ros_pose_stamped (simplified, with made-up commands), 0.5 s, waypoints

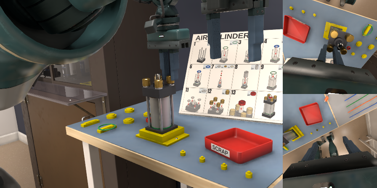R 364 -249 250, 1 -1 -100, -24 -97 1, 82. L 472 7 174, 0 0 -100, -3 100 0, 20. Base. Camera -113 -530 310, 65 73 -22, 73 -68 -8
right_pose: {position: {x: 0.3640, y: -0.2485, z: 0.2500}, orientation: {x: 0.993, y: -0.121, z: 0.005, w: 0.003}}
right_gripper: {position: 0.0820}
left_pose: {position: {x: 0.4721, y: 0.0065, z: 0.1743}, orientation: {x: -0.013, y: 1.000, z: 0.000, w: 0.001}}
left_gripper: {position: 0.0202}
base: {forward: 0.0000, left: 0.0000, turn_left: 0.000}

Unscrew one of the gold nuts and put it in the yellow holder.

right_pose: {position: {x: 0.3639, y: -0.2489, z: 0.2502}, orientation: {x: 0.993, y: -0.121, z: 0.005, w: 0.003}}
left_pose: {position: {x: 0.4706, y: 0.0043, z: 0.1754}, orientation: {x: -0.544, y: 0.839, z: 0.002, w: 0.000}}
left_gripper: {position: 0.0148}
base: {forward: -0.0001, left: 0.0000, turn_left: 0.000}
